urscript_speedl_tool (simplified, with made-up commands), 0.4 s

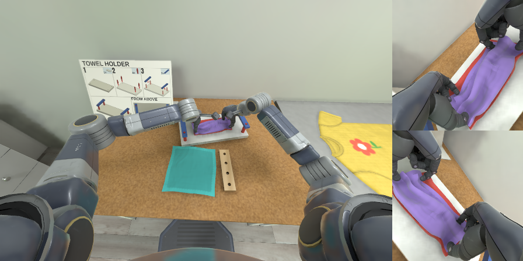R 167 531 472, 1 100 -2, -47 2 88, 23, tips 16 19 124, 16 71 125, 7 44 72, -10 40 63, -21 39 58. L 2 531 446, -1 100 -3, -16 -4 -99, 26, tips 15 -18 124, 16 -74 125, 6 -43 72, -10 -40 64, -21 -39 58. Base. Head 0 52. Camera 1375, 0 79 62, 100 0 0

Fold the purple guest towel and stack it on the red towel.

right: speedl(in_tool([-0.002, 0.015, -0.001, 0.01, -0.02, -0.02]), a=5)
right: rq_move(255)
right: set_thumb([-0.003, -0.003, 0.004])
right: set_index([-0.003, 0.004, 0.005])
right: set_middle([0.000, 0.000, -0.011])
right: set_ring([0.000, 0.000, -0.008])
right: set_little([-0.001, 0.001, -0.006])
left: speedl(in_tool([-0.004, -0.015, -0.001, 0.01, 0.01, 0.02]), a=5)
left: rq_move(255)
left: set_thumb([-0.001, -0.004, 0.002])
left: set_index([0.000, 0.006, 0.003])
left: set_middle([0.000, 0.000, -0.007])
left: set_ring([0.000, 0.000, -0.010])
left: set_little([0.001, -0.002, -0.007])
set_base([0.000, 0.000, 0.000])
set_head([0.00, 0.00])
